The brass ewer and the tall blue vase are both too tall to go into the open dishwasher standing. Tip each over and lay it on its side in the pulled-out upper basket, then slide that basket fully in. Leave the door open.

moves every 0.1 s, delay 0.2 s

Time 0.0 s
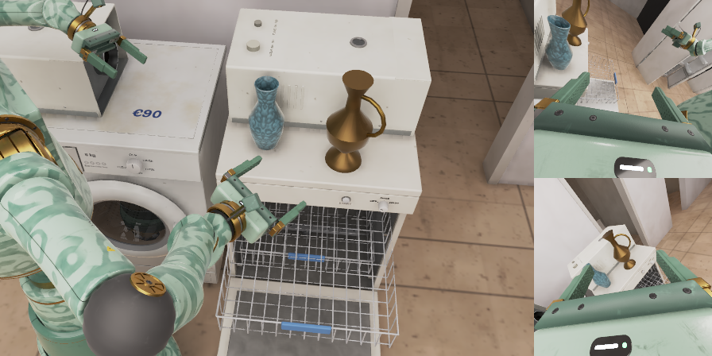C550 R510680398563520575569530434110e469621303 L422685490580536452462469413110e306666515

hold
R500499503 L500505497
R501498508500501501495 L500513494501499501500
R501496517500502501500 L501526488502499502500
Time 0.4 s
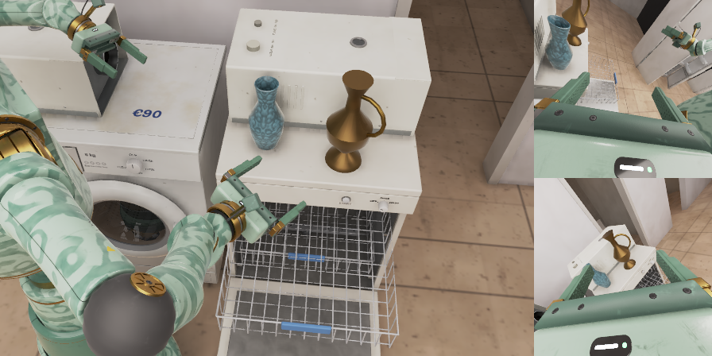C550 R510680398563520575569530434110e469621303 L422685490580536452462469413110e306666515

R502495525500504502496 L502540481503498503500
R503494531500505503500 L502549477504498503500
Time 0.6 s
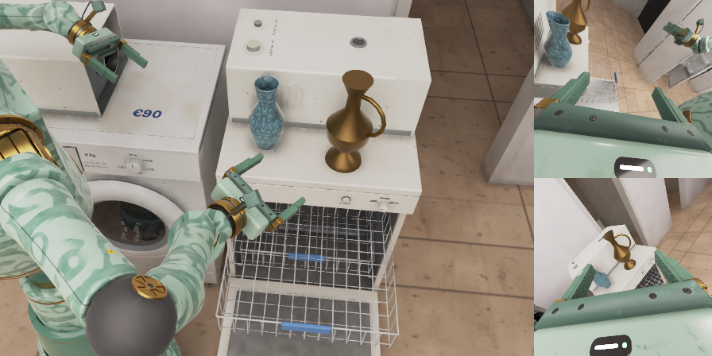C550 R510680400564521574568530433105e469622303 L423689488580537453463469412110e306667515

R503493533501505503496 L502551476504498503500
R502492534501504503500 L501552476504498504500
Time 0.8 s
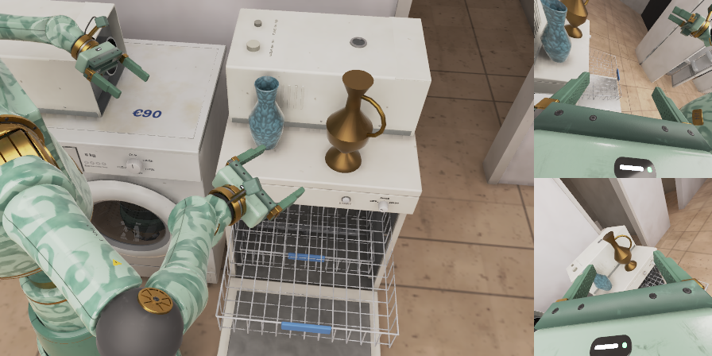C550 R510679406566522572565531431101e470629303 L423698484580540455465470411110e307670513

R502493534500504503496 L501552476504498504500
R502493535500504503500 L501552477504498504500
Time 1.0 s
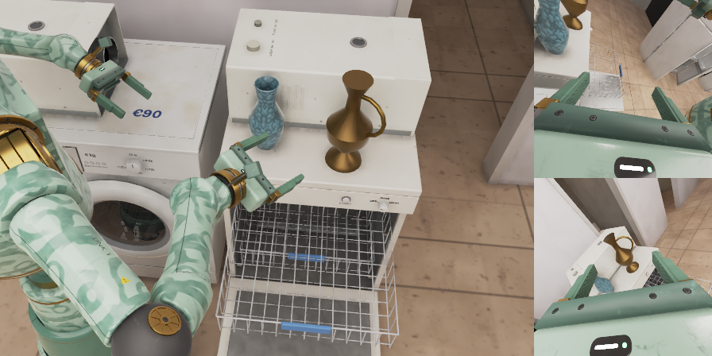C550 R511677413568523570562533429097e470642304 L424709479580543457467472410110e308675510

R503493535500504502496 L502553476504498504500
R503494534500504502500 L502552476504497504500
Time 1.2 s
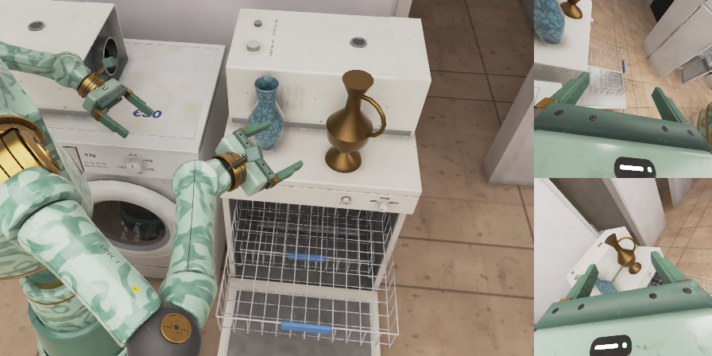C550 R511676421569524568559535427093e472654309 L424720474579546460469474409110e310681507

R502493534500505503496 L502552476505497504500
R502493534500505503500 L501552477505498504500
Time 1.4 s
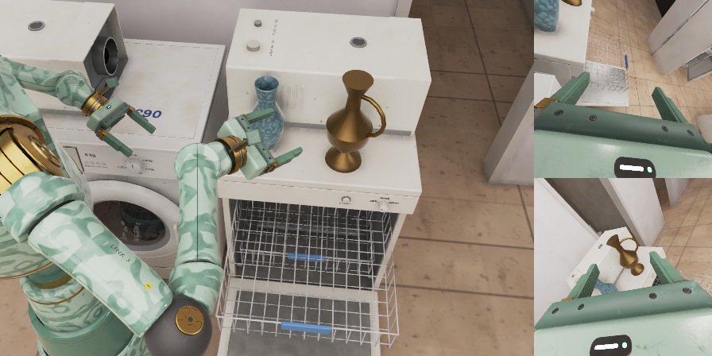C550 R512674428571525566557535426089e474663317 L425732469578549462471476407110e311687501

R502493535500504503496e511515547 L501552476504498504500
R502493535500504503500e510510546 L502552477504498504500
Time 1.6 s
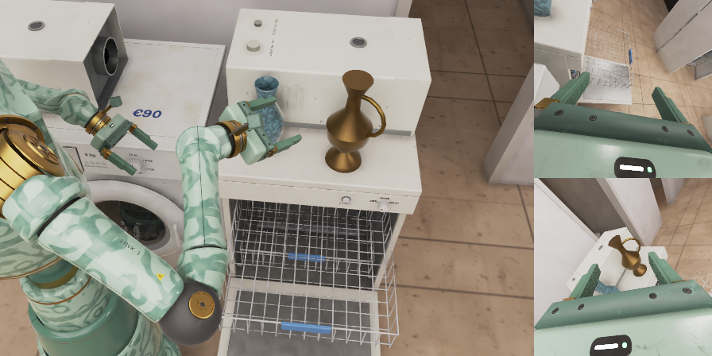C550 R512673435572527563553537424085e476670327 L426742464578553466474478406110e313693494

R502493532500504502500e508507543 L502550477504498504500
R501495527500504502500 L501542480504498503500
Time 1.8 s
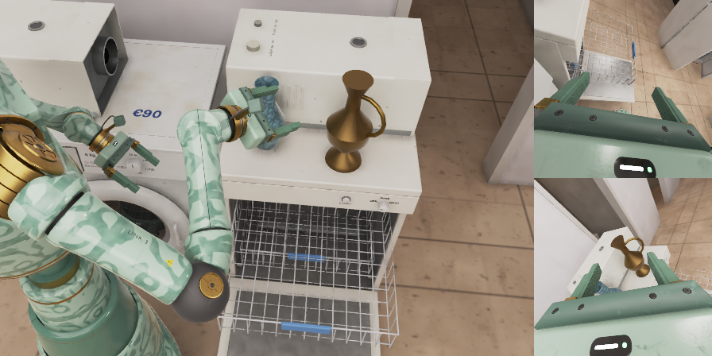C550 R513671443574529561550537422081e478674337 L426754459577555468475480405110e315698487

R501496519 L500530486503498502500
R501497510501501501500 L500517493
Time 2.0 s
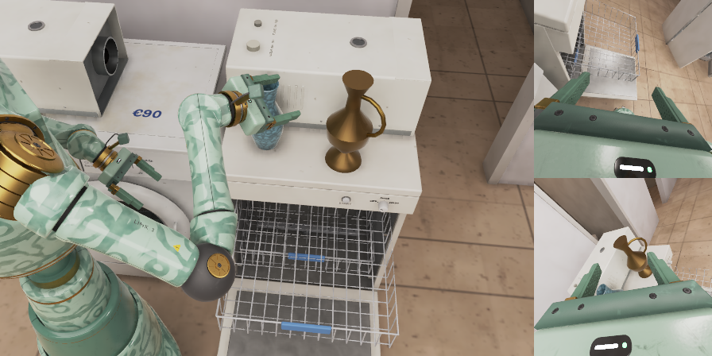C550 R513670450575530559547538420081e480675346 L427764454576558471477482404110e319702481

hold
L500500499500500501500
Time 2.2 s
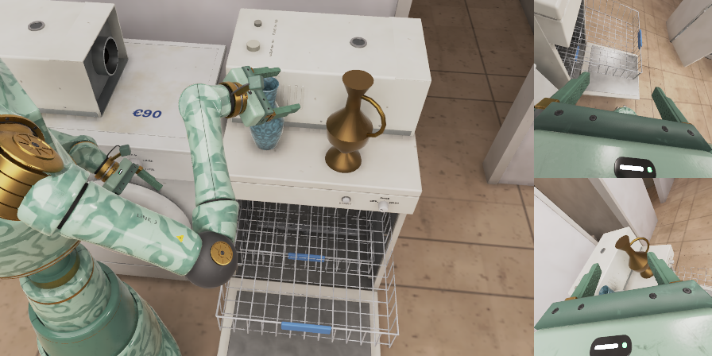C550 R513670453576530558546538420081e481676352 L427770452576560473479483404110e321704476

L500499500
hold
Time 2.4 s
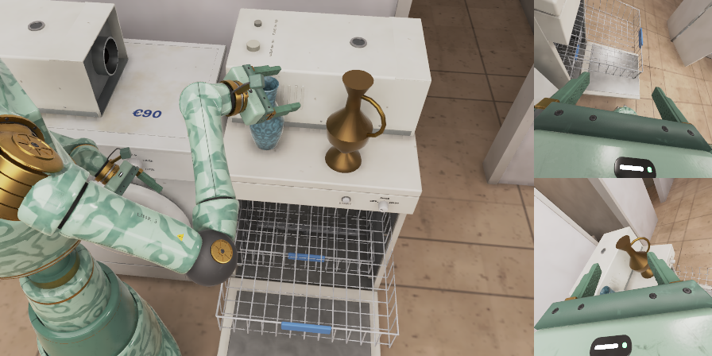C550 R514669454576530558545539420081e481676354 L427771451575560473479483404110e321705475

R499500500 L500501501
R499503500e496510503 L500504500e499504498
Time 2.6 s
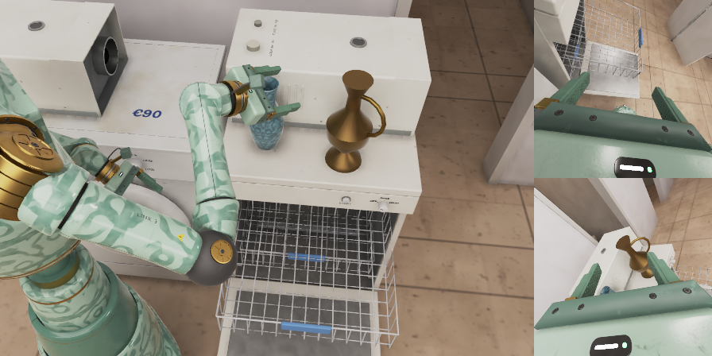C550 R514669454576530558546539420081e480676353 L427770451575560473479483404110e321705475

R500508500e493520504 L500508499e499509496
R500513500e493525504 L499512499e498514496
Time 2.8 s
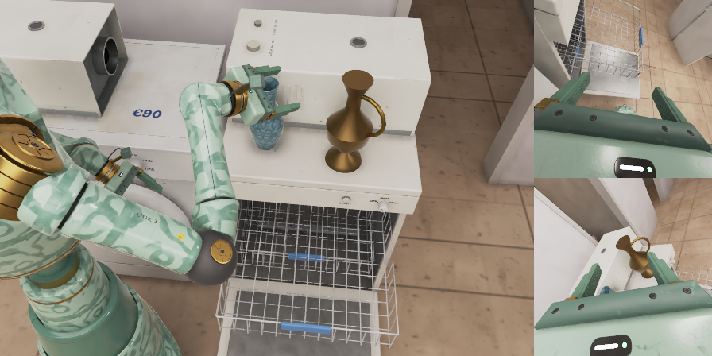C550 R514669454576530558546539420081e480676353 L427771451575560473479483404110e321705475

R500516500e494527504 L500515500e498517496
R500520500e493530505 L500518500e499520496
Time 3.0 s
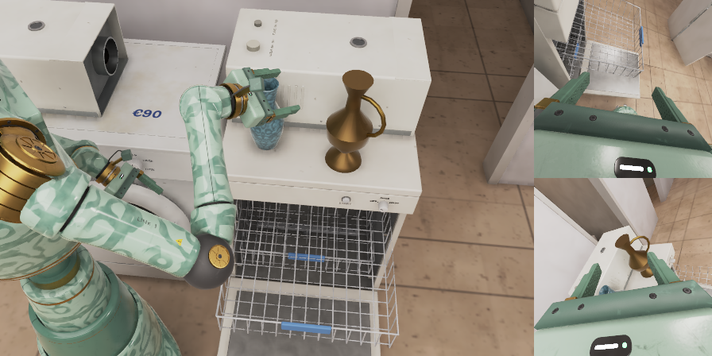C550 R514672454576530558546539420081e479680354 L427773451575560473479483404110e321707474

R500523500e492533504 L500523500e500522497
R500526500e491534504 L500526500e502523498
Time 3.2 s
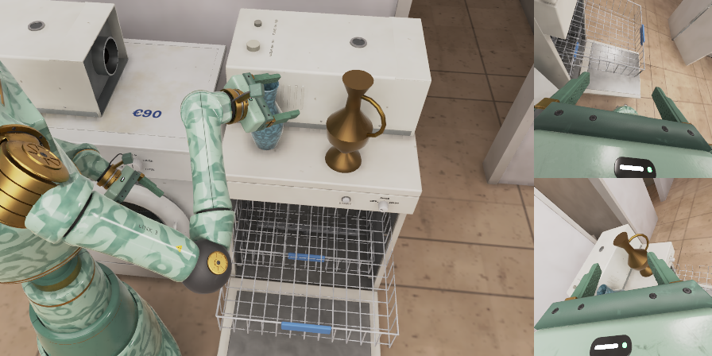C550 R514676454575530558546539420081e478686355 L427777451575560473479483404110e321710473

R500526500e492533503 L500526500e502523498
R499524500499500500500e495530504 L500523500e500522498
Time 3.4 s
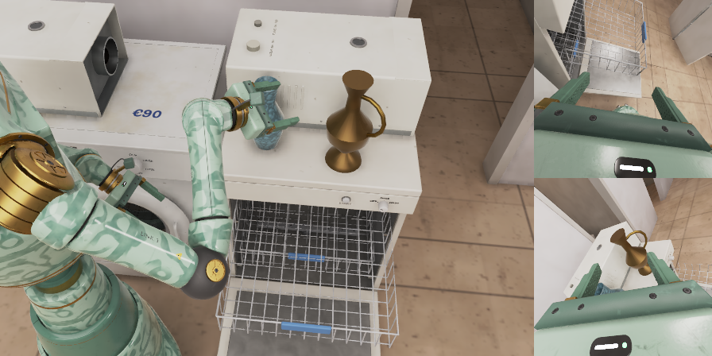C550 R514681454576530558546539420081e476693356 L427782451575560473479483404110e321715473

R499523500e496529504 L499522500e500522498
R500522500e496528503 L499522500e500522498
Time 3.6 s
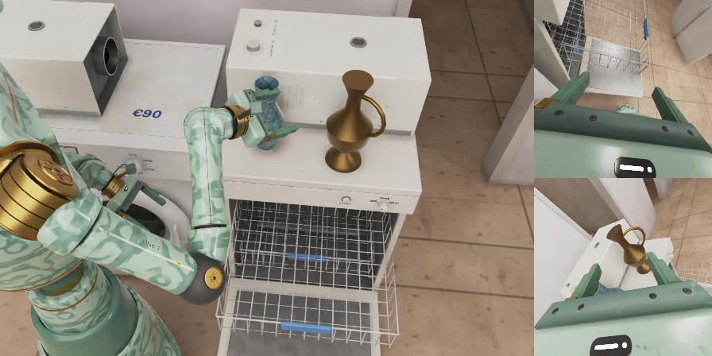C550 R514686454576530558546539420081e474700356 L427787451575560473479483404110e322720472

R500520500e498526503 L500520500e499521498
R500520500e498526503 L500520500e500521499
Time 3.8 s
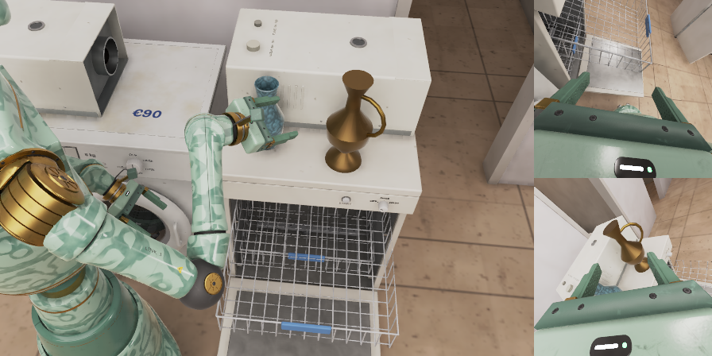C550 R514691454576531558546539420081e473706357 L427792451575560473479483404110e321724472

R500520500e498526503 L500520500e500521499
R500522500e497527503 L500521500e500521499
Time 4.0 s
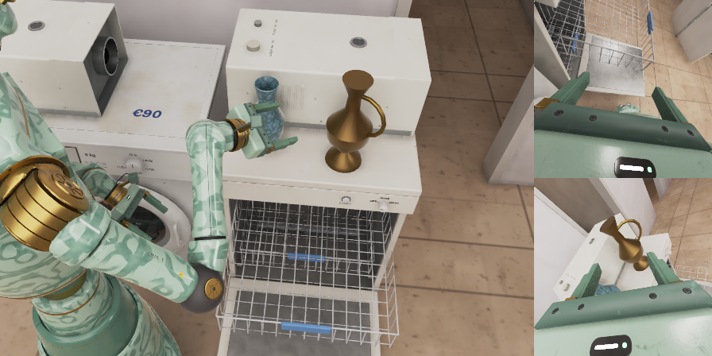C550 R514696454576531558546539420081e473711358 L427796451575560473479483404110e321729472

R500521500e498526503 L500521499e500521499
R500520500e499526503 L500520499e499521499
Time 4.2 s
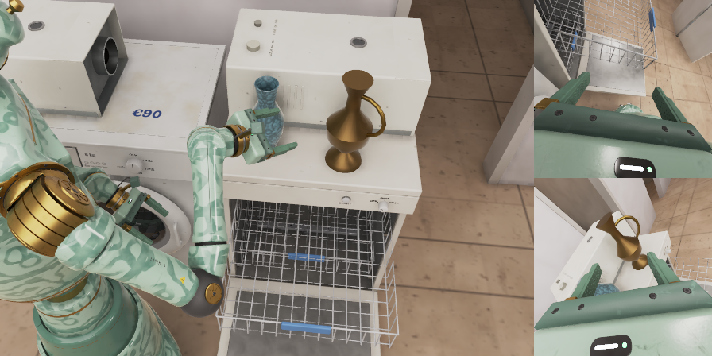C550 R514700454576531558546539420081e472717358 L427801451575560473479483404110e321733471

R500521500e498527503 L500521500e500521499
R499522500e498527503 L499521500e500521499
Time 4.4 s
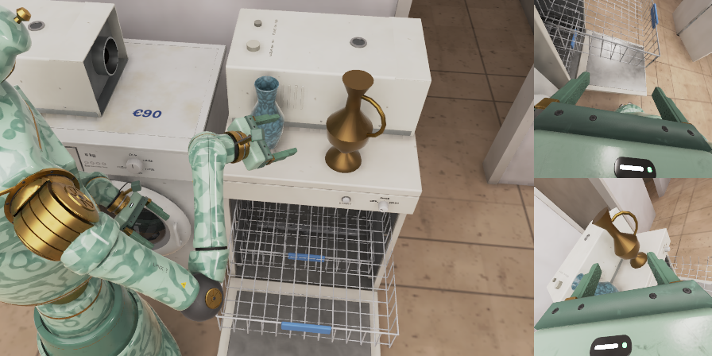C550 R514706454576531558546539420081e472725359 L427806451575560473479483404110e321740471

R500521500e499526504 L499521500e499521498
R500522500e499527504 L499522500e500522499
